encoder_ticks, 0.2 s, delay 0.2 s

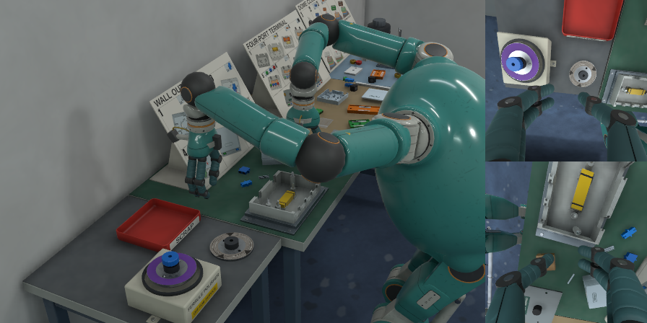R joints 123 31 -78 108 102 -84 87, 349 72 103, 1 1 -100, 96 27 2, 36, tips 0 -27 146, 12 26 147, -12 26 147. L joints 112 105 -74 95 -72 103 -73, 427 477 221, 0 0 -100, 0 -100 0, 36, tips 0 27 146, 12 -26 147, -12 -26 147. Torso joints 425. Base. Camera -175 1494 955, 39 -78 -50, -91 -42 -5
3442,2396,1158,3277,3205,1095,3043,36,0,-27,146,12,26,147,-12,26,147,3323,3246,1201,3124,1226,3224,1219,36,0,27,146,12,-26,147,-12,-26,147,425,0,0,2048

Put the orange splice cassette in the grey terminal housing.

3370,2619,1194,3485,3204,1073,2819,36,0,-28,146,12,26,147,-12,26,147,3323,3246,1201,3125,1226,3224,1219,36,0,27,146,12,-26,147,-12,-26,147,425,0,0,2048
